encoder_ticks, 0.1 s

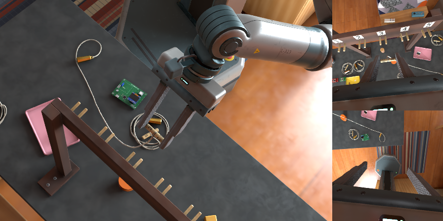R joints 113 6 -74 100 -64 103 -80, 437 72 575, 0 0 -100, 0 -100 0, 128. L joints 42 66 -21 105 60 -90 31, 641 557 369, 51 10 -86, 19 -98 0, 49. Torso joints 853. Camera 927 816 1322, -32 -27 -91, -81 58 11
3334,2120,1211,3189,1325,3221,1142,128,2521,2798,1814,3239,2727,1022,2401,49,853

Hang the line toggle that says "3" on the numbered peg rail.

3334,2120,1211,3190,1326,3221,1143,128,2546,2787,1806,3210,2712,1015,2392,44,853
